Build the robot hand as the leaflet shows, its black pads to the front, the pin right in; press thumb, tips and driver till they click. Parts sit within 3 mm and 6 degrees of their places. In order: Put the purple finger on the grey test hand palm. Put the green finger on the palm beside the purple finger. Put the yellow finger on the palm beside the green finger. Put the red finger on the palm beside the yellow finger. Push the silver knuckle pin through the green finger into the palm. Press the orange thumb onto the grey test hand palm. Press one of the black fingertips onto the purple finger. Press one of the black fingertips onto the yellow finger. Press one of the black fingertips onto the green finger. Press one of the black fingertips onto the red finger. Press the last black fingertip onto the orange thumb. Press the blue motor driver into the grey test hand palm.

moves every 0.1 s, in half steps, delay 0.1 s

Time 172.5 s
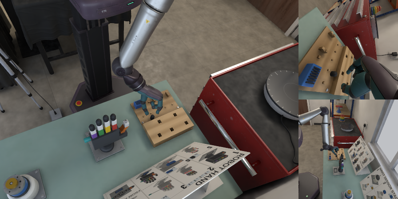C557 R524694359511585448598500522017t515525624i515569626m507544574r490540566l479540559e524570398

R501506504
hold
hold
R498500501
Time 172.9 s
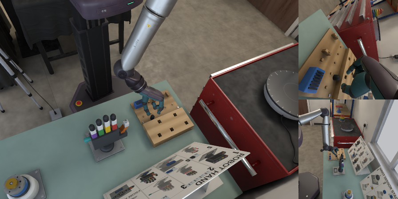C557 R525695360512585449597500523017t515525624i515569626m507544574r490540566l479540559e524571398

R496512500
R496524501
R496534501
R498534501
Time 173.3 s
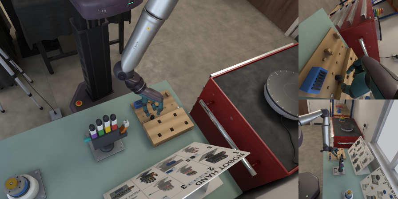C557 R525699360512585449597500523017t515525624i515569626m507544574r490540566l479540559e525574397

R496528501
R498518501t500504501i500494500
R498510501
R498506501t500504500i500494500
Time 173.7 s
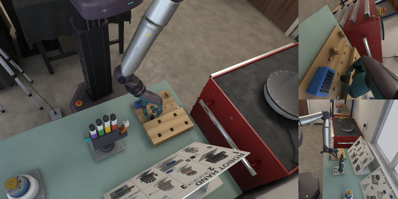C557 R525703360512585449597500523013t515527625i515565626m507544574r490540566l479540559e525578396

Rt500506500i501494500
Rt500506500i501494500
Rt500505500i501494500
Rt500503499i500496499
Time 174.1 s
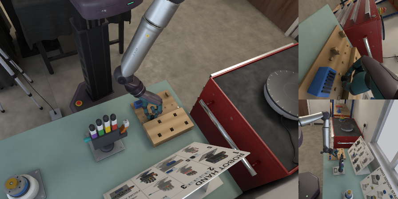C557 R525704360512585449597500523006t515531625i516560627m507544574r490540566l479540559e525579396

Rt501509497i501490496m500500498r500500498l500500499
Rt501515495i502485494m500500497r500500497l500500497
Rt502517494i503484494
R496496501498502501500t502517494m500500497r500500497
R494478500m500500497r500500497l501501498
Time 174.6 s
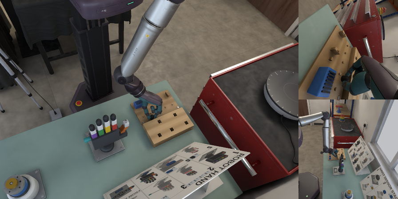C557 R525704360512585449597500523004t515532624i516559625m507544571r490540563l479540557e525579396

R489456500500504500500i502484494m500500497l501501498
R472428493499514498500m500500497r500500497l501501498
R455410487499524498500m500500497l500500498
R440400475500532500500t501514496i502486495m500500497r500501497l500500498
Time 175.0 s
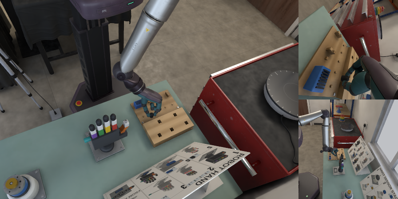C557 R522695359509585448598500517004t515532624i516559625m507544568r490540560l479541554e523568397

R432400465500536500500t501512497i502488496m500500497l500500498e468408518
R432402455500538500500t501511497i502489496m500500497r500501498l500501498e465412521
R433406446500538500500t501509497i501491497r500501498e461416521
R439410437500538500500t502511497i502489497m500501498e458422520
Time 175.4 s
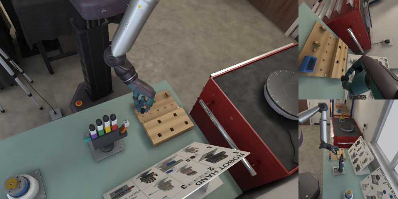C557 R510677352497585447600500495005t515532624i516559625m507544564r490541558l479541552e516552401

R441418432500536500500r499501499e460432519
R450436433500530500500t501511497r499501499
R461458440500522500500
R475486456500514500500
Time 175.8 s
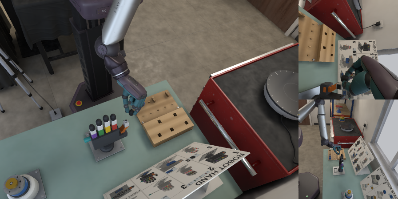C557 R500664340487585449597500475006t515532624i516559626m507545562r490542556l478542551e510542403

R486508473
R494514489
Rt501512497i501488496r500501500
hold
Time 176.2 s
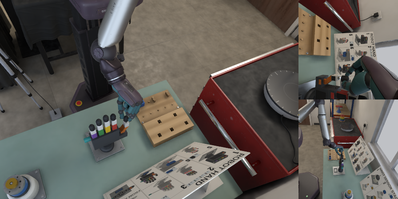C557 R498665336484585450596500470006t515532624i516559626m507545562r490542556l478542551e509544401

Rt501513496i502487495
hold
Rt501514496
R498502501499500496500
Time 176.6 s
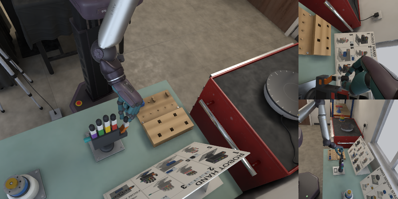C557 R498665336484585450596500471005t515532624i516559626m507545562r490543556l478542551e509544401

R498504501498500494500
R498506501
R500508500
R498510501
